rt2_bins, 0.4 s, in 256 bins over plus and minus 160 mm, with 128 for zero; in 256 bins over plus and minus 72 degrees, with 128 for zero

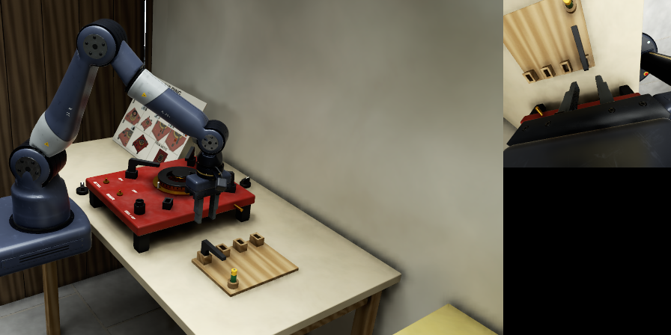R 375 -306 144, 0 3 -100, -100 -2 0, 34. Base. Camera -394 -1350 870, 60 69 -41, 78 -62 9

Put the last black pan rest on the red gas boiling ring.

0 128 120 110 129 128 126 177 128 128 128
